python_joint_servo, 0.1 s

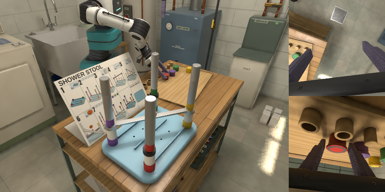R joints 82 20 -126 113 24 -84 130, 481 -127 35, 69 -16 -71, 23 97 0, 58. L joints -30 129 41 104 123 -86 36, 420 308 340, 0 0 -100, 0 100 0, 128. Torso joints 394. Base. Camera 504 -1269 618, -12 82 -55, 99 15 0
right.servo_j([1.424, 0.352, -2.207, 1.971, 0.426, -1.465, 2.270])
right.gripper.move(0.058)
left.servo_j([-0.531, 2.260, 0.723, 1.808, 2.151, -1.500, 0.634])
left.gripper.move(0.128)
torso.move(0.394)
base.move(0.000, 0.000, 0.000)

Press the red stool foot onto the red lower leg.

right.servo_j([1.429, 0.354, -2.202, 1.971, 0.439, -1.461, 2.260])
right.gripper.move(0.018)
